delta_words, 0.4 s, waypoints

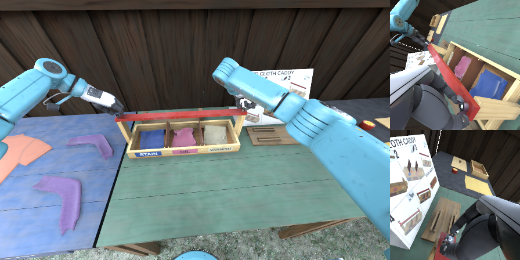R 217 368 511, 6 94 33, 99 -1 -16, 12, tips 16 28 125, 15 66 126, 7 43 74. L -332 369 466, 1 94 34, -100 0 2, 13, tips 14 -27 125, 15 -66 126, 6 -44 74. Base. Head -5 45. Camera 1375, 0 71 70, 100 0 0

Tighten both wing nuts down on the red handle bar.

R right 1 up 5 away 2 ccw 22 open 4t500497500i500503500m500500499 L right 1 up 5 tipnear 1 ccw 22 open 2t501501499i500498500m500500500 B500499500
